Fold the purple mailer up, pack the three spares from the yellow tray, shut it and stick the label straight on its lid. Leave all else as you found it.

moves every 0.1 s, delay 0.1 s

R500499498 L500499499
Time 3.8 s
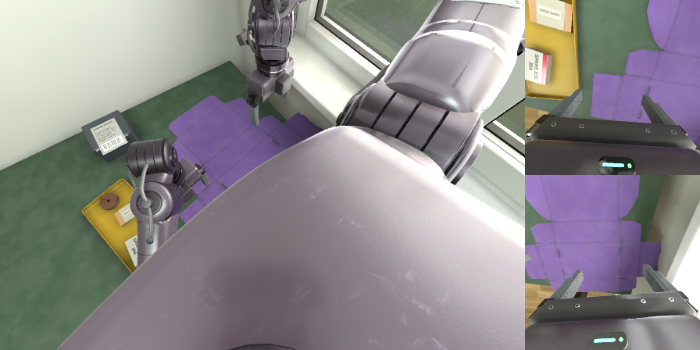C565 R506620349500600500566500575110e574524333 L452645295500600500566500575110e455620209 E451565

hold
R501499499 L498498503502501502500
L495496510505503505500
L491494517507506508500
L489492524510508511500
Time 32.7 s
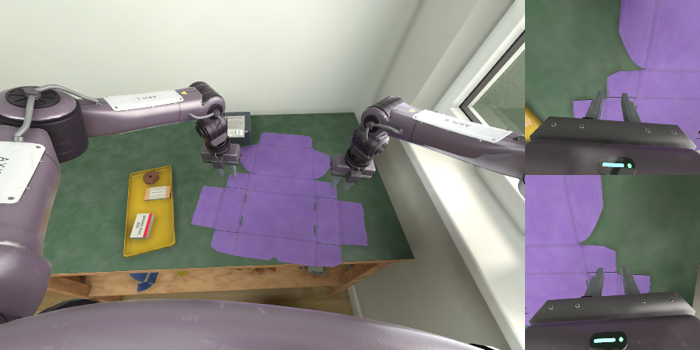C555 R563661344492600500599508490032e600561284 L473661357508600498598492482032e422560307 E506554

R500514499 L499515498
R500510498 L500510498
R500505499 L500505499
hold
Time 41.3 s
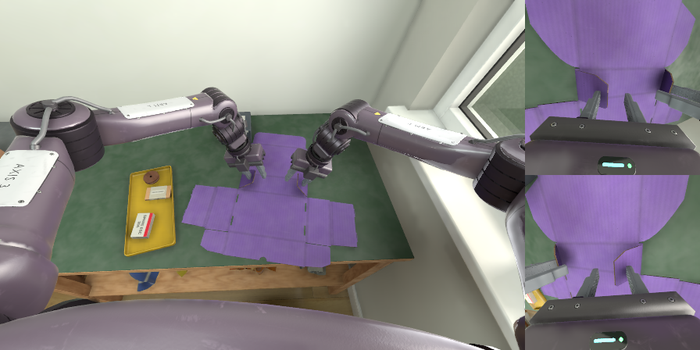C555 R529656349469595505594531488050e593566288 L496655354531595496593469481049e424564308 E506554

R530493495498500489500 L470493504502500512500
R523500492498500490500 L477499500502500511500
R512503478499500492500e504496498 L483503482501500507500
R504503463500500496500e515499491 L485503466500500504500
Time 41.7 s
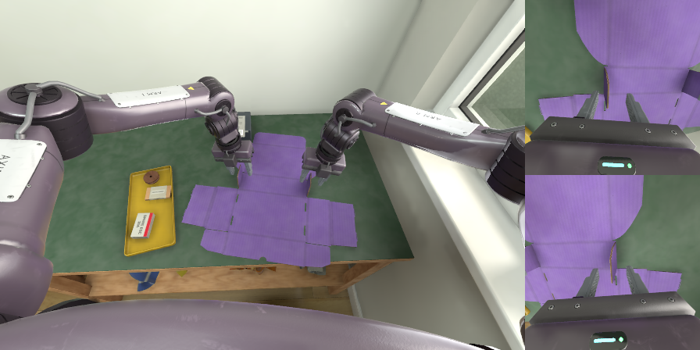C555 R540653345485599502598515488050e594561288 L484653354515599498597485481050e423558308 E506554

R510503457500500497500e522500486 L477504462500499503500
R521503461499501497500 L469504469501499503500
R531504469499501497500 L462504479500500503500
R537504475 L458503487500500503500
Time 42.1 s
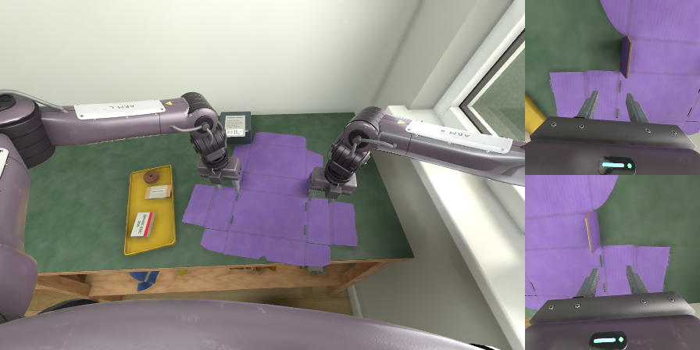C555 R547654329490599502599510487050e604560283 L472655341510599499598490481050e410557304 E506554

R539505477499500498500 L456504489500499503500e475495484
R538506478499500497500 L457506489500499502500
R534513481 L462514492
R528522485500501499500e510502486 L468522495500500501500
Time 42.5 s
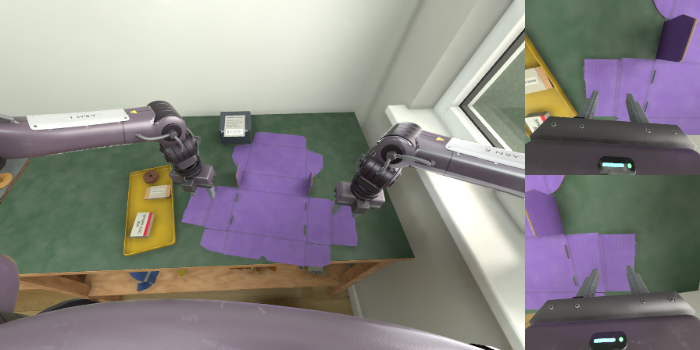C555 R563657319493600501599507487050e615559271 L453657336507600500598494483050e398555295 E506554

R517524492e502506495 L482523498
R506520498e496508503 L495520500
R500515500 L500515500
R499509500 L500509499
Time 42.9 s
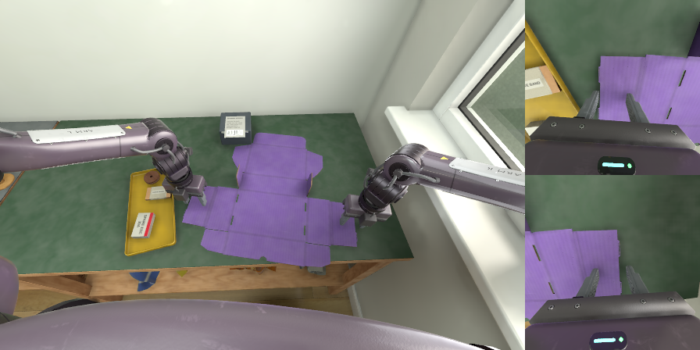C555 R570668316494600501599506486050e618562267 L447668336506600499598494482050e395559293 E506554

R500504498 L500504498
R500503498500500500500
hold
hold
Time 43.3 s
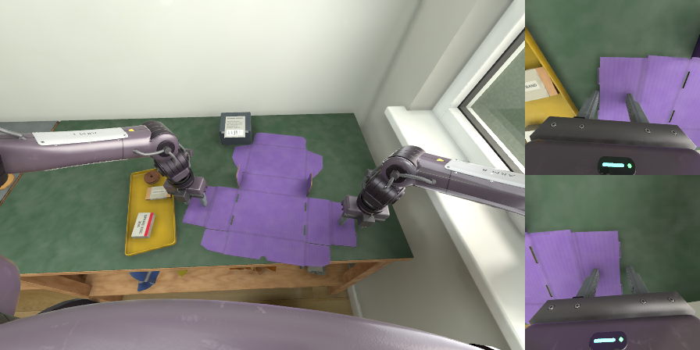C555 R570669317495600501599505486050e617563268 L447669337506600500598494482050e396560294 E506554

hold
R500502499500499500500 L505501495500499500500
R500501500 L511500493
R500500500500499502500 L516500493499499499500
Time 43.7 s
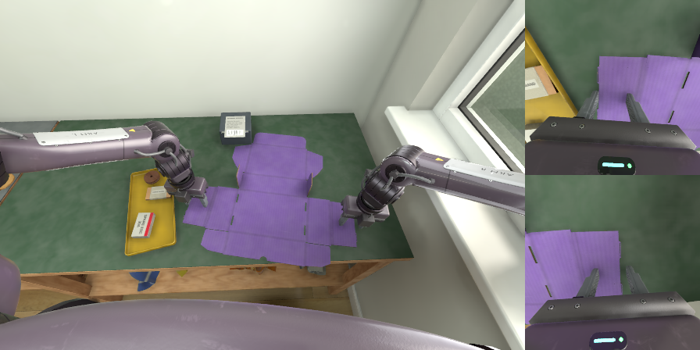C555 R570669317495600501599505487049e617563268 L448669336505600500598495483050e396561294 E506554

R499500500 L519500494499499498500
R501500501500499502500 L518499494
L519499494500500497500
L517499496
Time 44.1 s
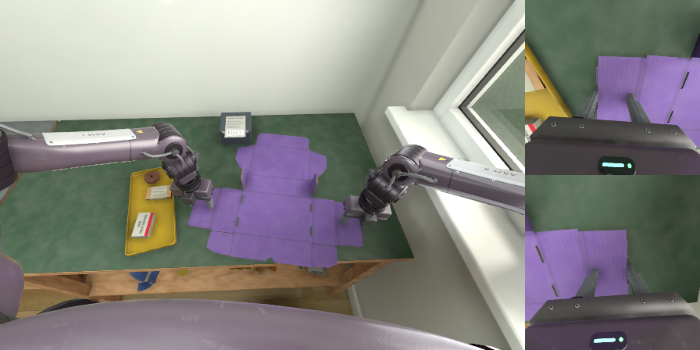C555 R571669317494600500599506487052e618563268 L452669334505600500599495485053e398561295 E506554

R495499501501499503500 L514498497
R493496501 L513496497
R493492501501499503507 L513492497
R491487501501499505500 L514486498500501495506
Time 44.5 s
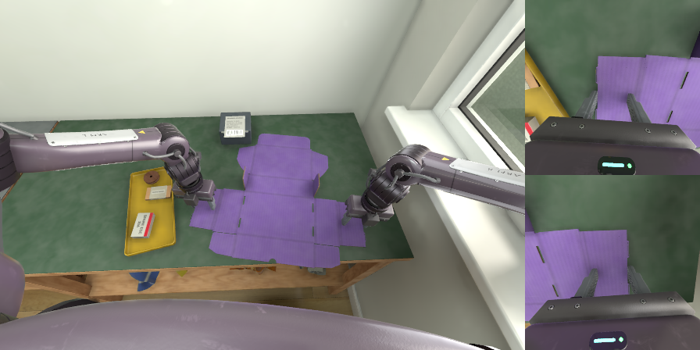C555 R572668317495600500599505487054e617563267 L453668333504600500599496485054e398562295 E506554

R489482501501499507500 L516482497499501493500
R486476501501499507500 L520476496499501492500
R483472502502499508500 L525473495499501491500
R478474503502499508500 L530475495499501491500
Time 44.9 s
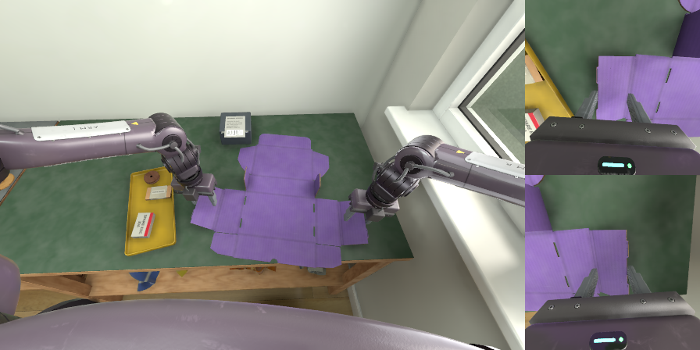C555 R571660317490600501599510488054e620560265 L457660333509600499599491486054e397559295 E506554

R476480503501499508500 L531480495499500492500e503495503
R477485503500499506500 L527484496499500493510e504494504
R478488502500500504500 L522488496500500495500e505499504
R485493500500500503500 L513494497500500497500e505501504
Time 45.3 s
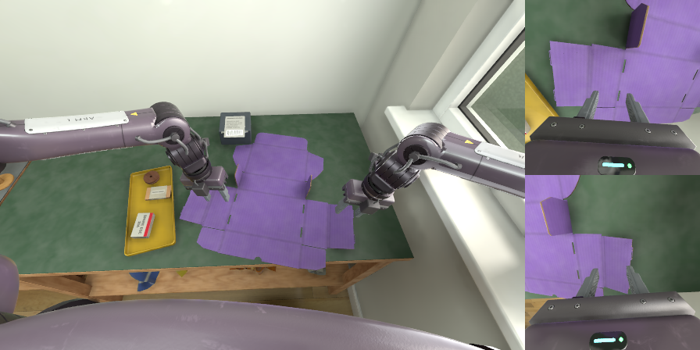C555 R561652319480598502597520489050e620558264 L469652331519598498597480486050e397556295 E506554

L504498498500500499495
hold
L500498499
hold
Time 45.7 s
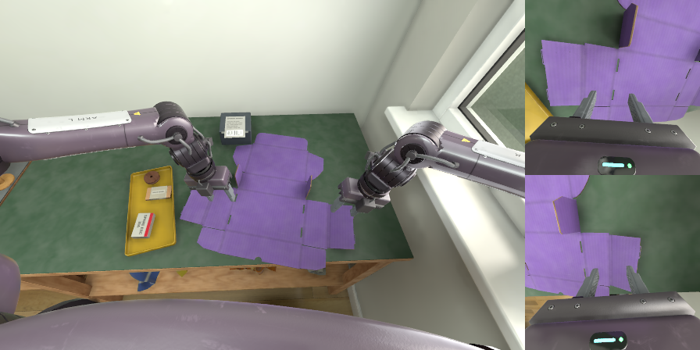C555 R559651319479598502597522489050e620559265 L471651330521598498597479486051e398557295 E506554

hold
hold
R505504495500501499500 L482506504500502500500
R509509492500503499500 L464512509500503501500
R510511490500503499500 L457514510500503501500
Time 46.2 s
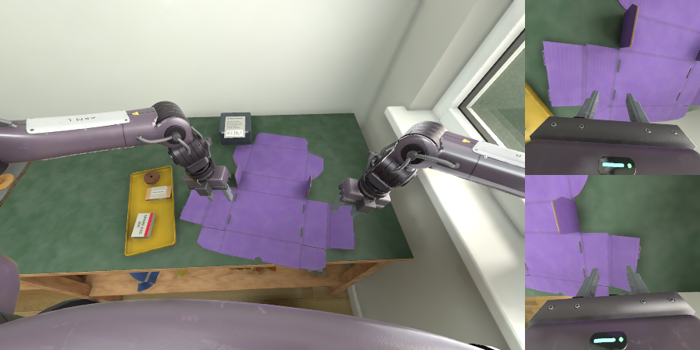C555 R560652318479598502597521488050e620559264 L468652331521598497597479484050e396557294 E506554

R510511490500503499500 L458514509500503501500
R511511490500503499500 L458514509500503501500
R510512492500503499500 L462514510501503501500
R506517494 L477518506e501502501
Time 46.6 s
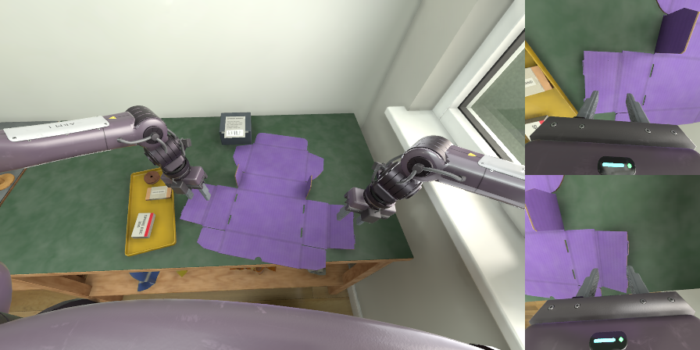C555 R564657315480598503597520484050e622560260 L450659336519598496596480480050e391558289 E506554

R501521497 L493522501
R500516500 L501516499
R499509500e496501507 L502509498
hold
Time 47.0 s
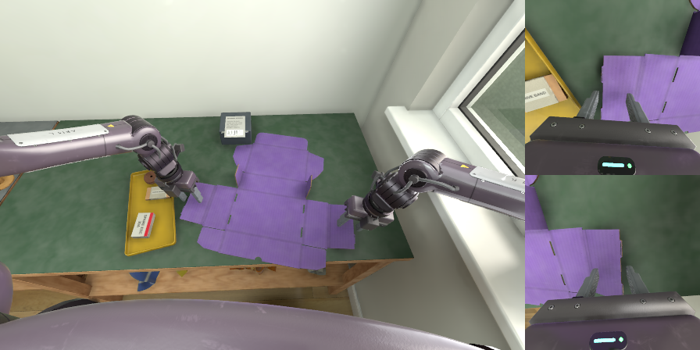C555 R566665313481598503596519482050e622563260 L444667338519598496596481478050e392560289 E506554

hold
L500499499
hold
R500500499 L501500499
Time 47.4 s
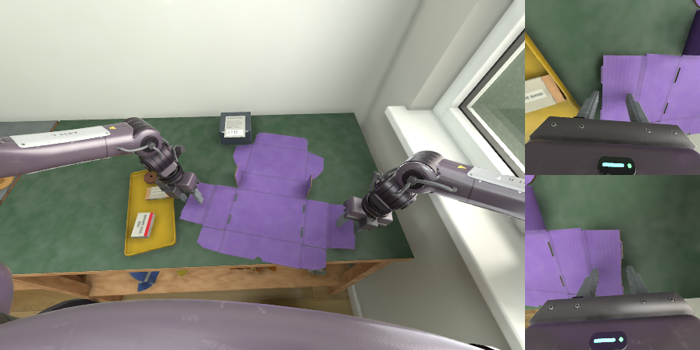C555 R565665313481598503596519482050e622562261 L444667338519598497596481478050e392560290 E506554

R495500500 L505500498
R490500501 L509500497
R491499501 L508500498
R494499500 L507499498
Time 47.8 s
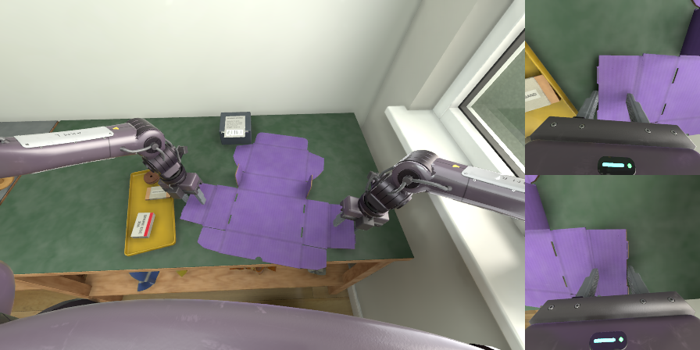C555 R563666314482598503597519482051e621563262 L446668338518598497596482479051e392561290 E506554

R496499502501499501500 L509494496500500499500
R499498503501498501500 L513488494500499499500
R502493505501497502500 L518485492500498498500
R503489507500496502500 L523485491500498498500
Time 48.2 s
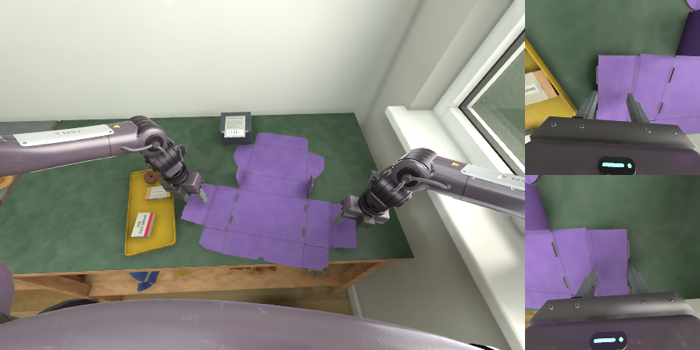C555 R565665315483598503597517483053e621563263 L448665337517599498597483481053e392560290 E506554

R502486509500496502500 L528484490499497498500
R501484509500496501500 L528483490499497498500
R494483507 L528482491500498499500
R486482505501498501500 L529482492e511494511
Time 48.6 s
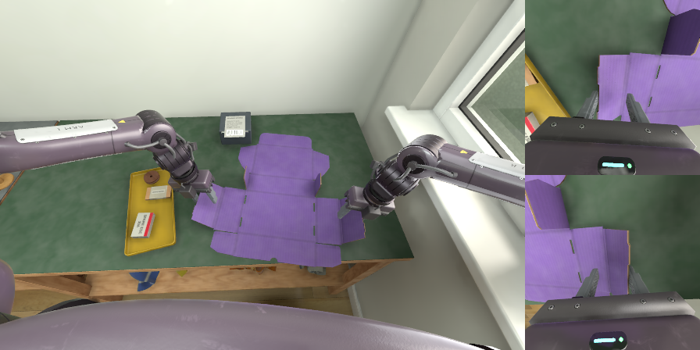C555 R566659318482598502598518488051e620560263 L458658333518598498597482485051e393559291 E506554

R480484503 L528485494500499499500
R478488502 L525489495
R485494501 L516494497
R493497500
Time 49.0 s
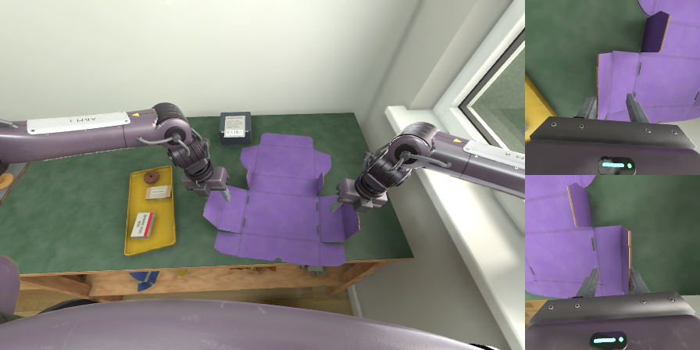C555 R558653320481598502598519490051e618559267 L469652331518598498597481487051e397557295 E506554

hold
hold
R521492495500500498481 L487494499500501502482
R538486488499500496500e514489480 L476489496500501504500
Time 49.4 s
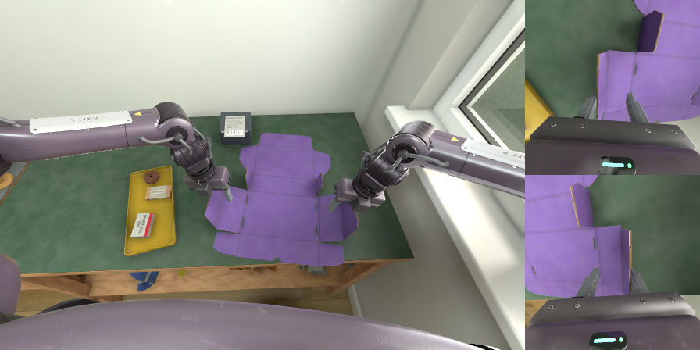C555 R558652320481598502598519490050e618559267 L469652330518598498597482486050e398557295 E506554

R523490476499500496500e512490482 L485491482501501504500
R498497466500499496500 L499498466501501504500
R486501461500499496500 L505501459501501504500
R483502462500499496500 L506502460500501504500e500500501
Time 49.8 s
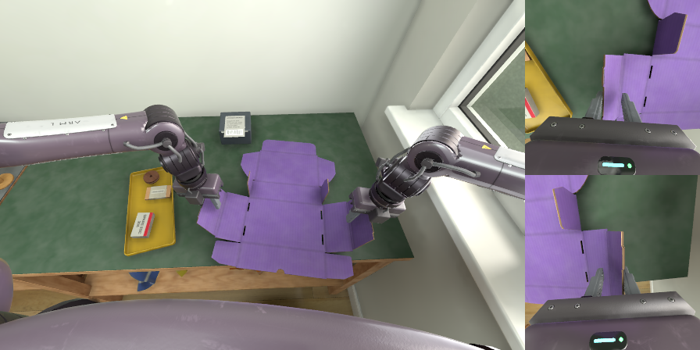C555 R565649309487599502599513490032e623556259 L465649321512599499598488485033e393555292 E506554

R485510466499499497500 L507510463500500503500e503503503
R488519471499500497500 L507519469500500502500
R491529481 L506529480
R494534491 L503534490
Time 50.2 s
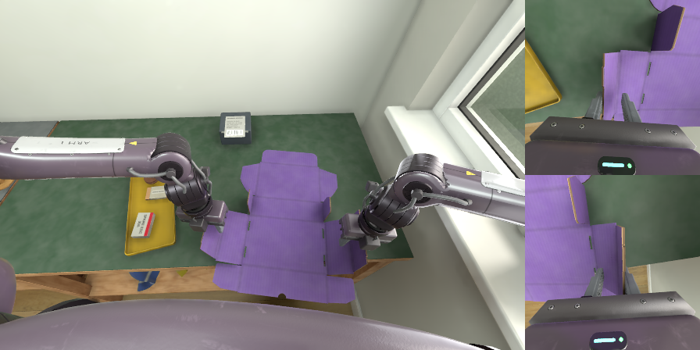C555 R559656296492600501599508491032e623559259 L467656307508600499598492484033e394558293 E506554

R497530496 L501530496500500500500
R498522499 L500522498
R498516499 L500515499
R499511499 L500510499
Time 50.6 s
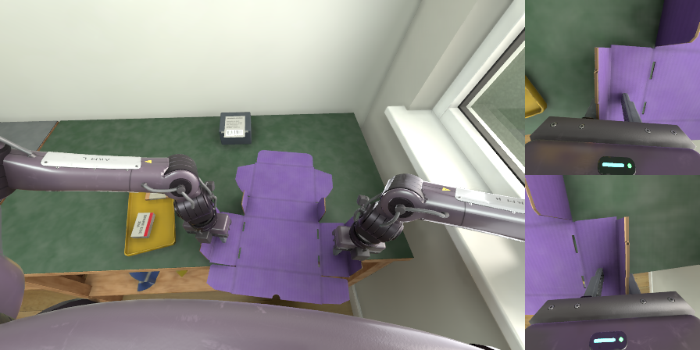C555 R558667294492600501599508490033e621564261 L467668305508600499598492484033e397565294 E506554

hold
hold
hold
R500502499 L501502500
R502502499 L503502500 B500502500
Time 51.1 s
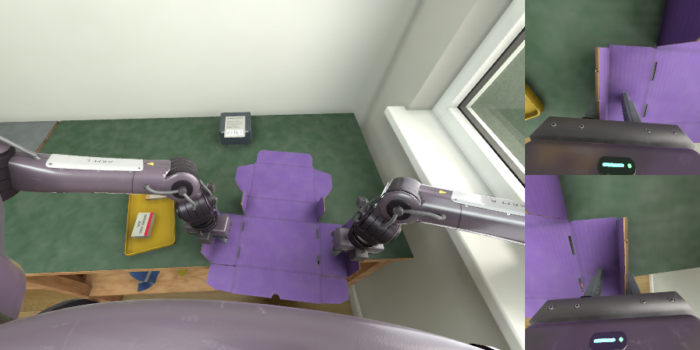C555 R558669295492600501599508490033e621566262 L468669306508600499598492484033e397566294 E506554

R505502499 L506502499 B500505500
R507502499 L509502499e510499508 B500508500
R510502499e503496497 L511502499e512501508 B499510500
R511502500 L513502500 B499512500
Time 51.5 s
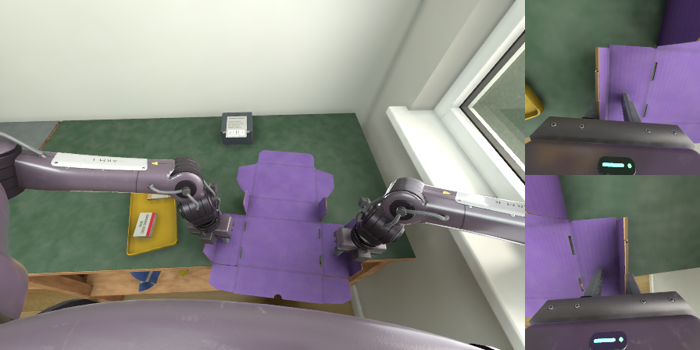C555 R560669294492600501599508491033e622565260 L470669306507600499598493484033e399566296 E506554

R513502499 L514502499 B499513500
R513502499 L515502499 B499514500
R514502499 L515502499 B499515500
R514502499 L515502499 B499515500
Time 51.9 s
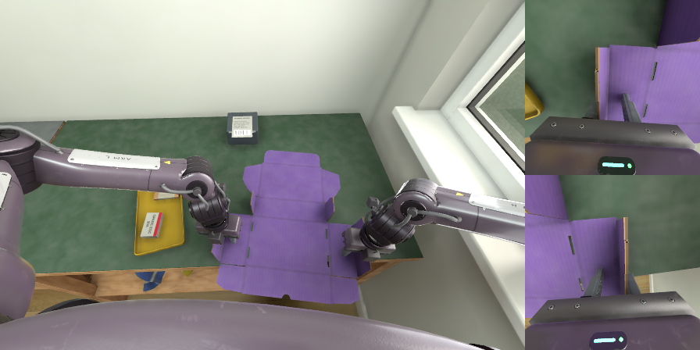C555 R565669294492600501599508491033e624563256 L475669306507600499598493484033e404567299 E506554

R513502499 L514502499 B499514500
R512502499 L513502499 B499513500
R510502499 L512502499 B499511500
R508502499 L510502500 B499509500
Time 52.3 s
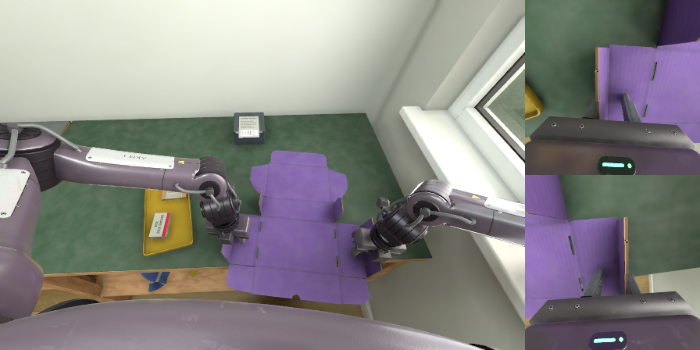C555 R572669294492600501599508491033e626562252 L482669305508600499598492484033e409568302 E506554

R506502499 L508502499 B500507500
R504502499 L505502499 B500505500
L503502500
hold
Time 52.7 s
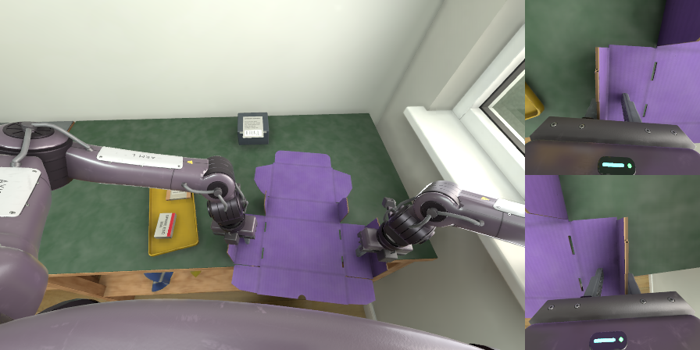C555 R575669294492600501599508491033e627561250 L485669305508600499598492484033e412569303 E506554

hold
R502498500500500500540 L501499499500499500540
R505495501500501500540 L501495499500498500540
R507494500500501500540 L498494500500498500540
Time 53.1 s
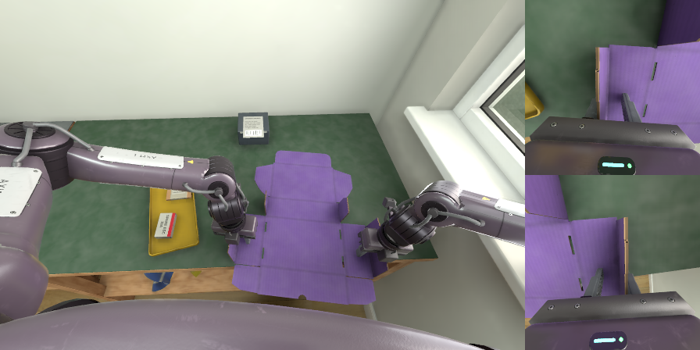C555 R575669294492600501599508491032e627561249 L485669305507600499599493485033e412569303 E506554

R507495499500500500540 L494495500501499500540
R507496498500500500540 L491496499501500500540
R509495498 L489496500500500500531
R513493498 L485494501500500499500
